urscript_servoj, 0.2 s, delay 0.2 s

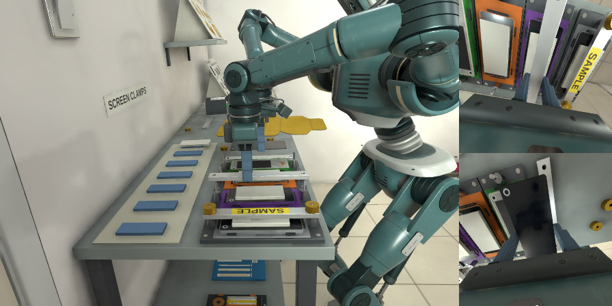R joints 121 12 -119 106 -63 64 97, 384 -15 68, -1 -1 -100, -30 -95 1, 71. L joints 118 38 -123 97 -69 74 32, 484 197 74, 0 -1 -100, 30 95 -1, 24. Torso joints 298. Base. Camera 639 795 343, -18 -92 -34, -97 22 -7
servoj([2.1186, 0.2166, -2.0737, 1.8469, -1.0973, 1.1220, 1.6855]) # right
rq_move(90) # right
servoj([2.0540, 0.6655, -2.1385, 1.6842, -1.2064, 1.2847, 0.5533]) # left
rq_move(201) # left
set_torso([0.298])
set_base([0.000, 0.000, 0.0000])

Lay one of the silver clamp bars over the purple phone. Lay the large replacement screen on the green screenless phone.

rq_move(104) # right
servoj([2.0484, 0.6617, -2.1502, 1.7057, -1.2306, 1.2725, 0.5787]) # left
rq_move(231) # left
set_base([0.000, 0.000, -0.0001])
